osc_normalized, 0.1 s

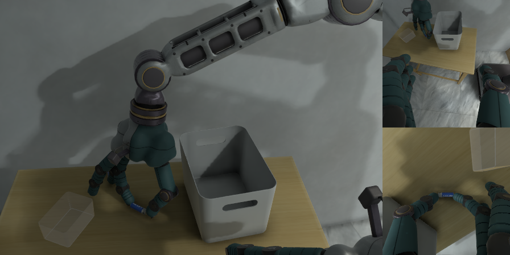R 980 -275 31, 16 11 -98, 69 -72 3, 43, tips 0 -38 231, 37 125 232, 0 33 234, -37 125 232. L 750 137 243, 11 -76 -64, -99 -8 -7, 202, tips 0 120 232, 37 -117 234, 0 -117 234, -37 -117 234. Camera 1027 523 810, -18 -80 -57, -97 23 -1

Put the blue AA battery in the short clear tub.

[0.004, 0.018, 0.006, 0.000, 0.000, 0.000, 0.72, 0.000, 0.000, 0.000, 0.000, 0.000, 0.000, 0.000, 0.000, 0.000, 0.000, 0.000, 0.000, 0.000, 0.000, 0.000, 0.000, 0.000, 0.000, -1.00, 0.000, 0.000, 0.000, 0.000, 0.000, 0.000, 0.000, 0.000, 0.000, 0.000, 0.000, 0.000]
